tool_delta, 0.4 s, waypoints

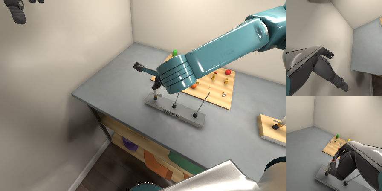R 55 347 347, -29 93 23, 51 -5 86, 2, tips 18 33 106, 18 57 108, 6 45 63. L -223 70 286, -14 99 -1, 27 2 -96, 96, tips 15 12 123, 21 -106 124, 4 -106 125. Base. Head -19 50. Camera 1316, 0 77 64, 100 0 0

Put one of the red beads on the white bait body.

R499500502500500500498t500502499i501497499m500500500 L500500500500501500500 B500500500 E501500
